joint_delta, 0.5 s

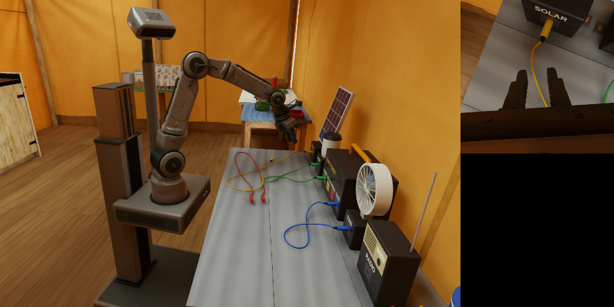R joints -48 14 -20 104 11 35 -13, 533 297 101, 39 27 -88, 58 -82 1, 25. Torso joints 332. Base. Camera 549 -934 511, -22 90 -37, 97 25 2

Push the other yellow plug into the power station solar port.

R611453579559633541160500 B500500500
